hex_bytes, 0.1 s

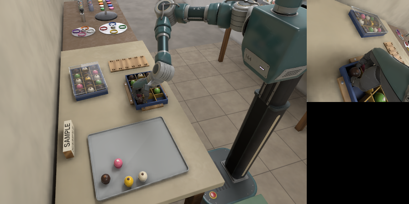R -59 672 739, -2 100 0, -86 -2 52, 15, tips 15 27 124, 15 70 125, 6 44 64, -10 42 58, -22 42 52. Base. Camera 1559, 0 68 73, 100 0 0

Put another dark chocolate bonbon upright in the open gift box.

800800800800800800D54800800800800800800800800800800800800800800800800800800
